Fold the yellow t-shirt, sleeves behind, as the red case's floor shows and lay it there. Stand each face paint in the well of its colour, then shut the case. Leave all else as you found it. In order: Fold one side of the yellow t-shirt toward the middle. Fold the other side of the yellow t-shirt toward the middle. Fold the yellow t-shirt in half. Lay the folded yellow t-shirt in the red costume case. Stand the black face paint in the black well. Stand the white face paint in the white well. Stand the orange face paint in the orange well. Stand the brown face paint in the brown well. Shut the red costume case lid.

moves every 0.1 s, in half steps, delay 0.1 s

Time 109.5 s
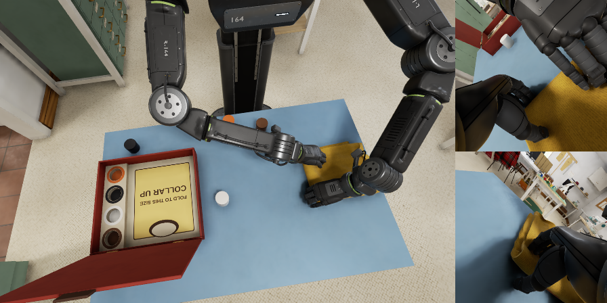C567 R557678320513599501598487513052t512507605i518572605m503572605r490572602l477574592e460616333 L562678292509600501599491513052t512493605i518429605m503428605r490428602l477426592e611602352

R507504504501500506500t500505500i500494500m500495500r500495500l500496500 L507504504i500505500m500505500r500505500
R507504504498500508500t500505500i500495500m500495500r500495500l500496500 L509504504501500504500t500496500i500505500m500505500r500505500l500503499
R507504504498500508500t500505500i500495500r500495500 L507504504t500496500i500505500m500505500r500505500l500503500
R506504501498500508500t500504500i500495500m500496500r500495500l500496500 L509506504t500496500i500505500m500505500r500505500l500504500
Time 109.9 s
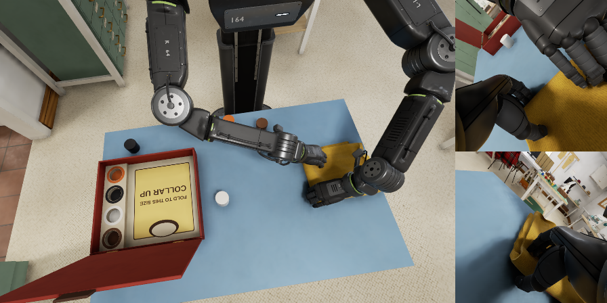C567 R558678321510599502599490513042t513512604i518566605m503567605r490566602l477569592e462616333 L563678292509600501599491513043t512490605i518434605m503434605r490434602l477431592e612602352

R506504501t500504500i500496500m500496501r500495500l500496500 L509506504499500504500t500496500i500505500m500505500r500506500l500505500
R506504501501500506500i500496500m500496501r500495500 L509504504t500496500i500505500m500505500r500506500
R505506503t500504500i500496500r500495500l500496500 L509504504500500502500t500496500i500505500m500506500r500506500l500504500
R505506503t500504500i500496500m500496500r500495500l500496500 L509506504t501496500i500505500m500506500r500506500l500505500
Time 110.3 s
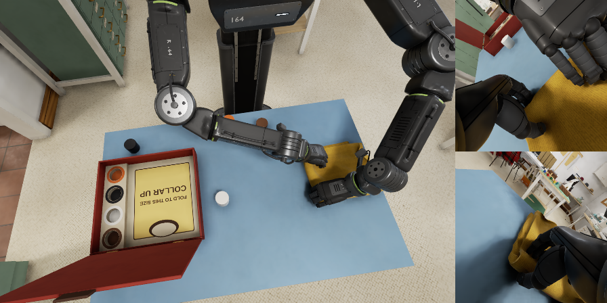C567 R559678321507600501599492513033t513516604i518562605m503562605r490561602l477564592e464615332 L565678292507600501599493513033t512485604i518440605m503440606r490441603l477436592e613602353

R505506503t500504500i500496500m500496500r500494500l500496500 L508506502t501496500i500505500m500506500r500506500l500505500
R506504501t500504500m500497501r500494500l500496500 L507504504t501496501i500505500m500506500r500506500l500505500
R506504501t500504500i500497500m500497501r500494500l500495500 L507504504i500506500m500506500r500506500l500505500
R506506501t500504500i500497500m500497501r500494500l500495500 L509506504t500496500i500506499m500506499r500506500l500505500
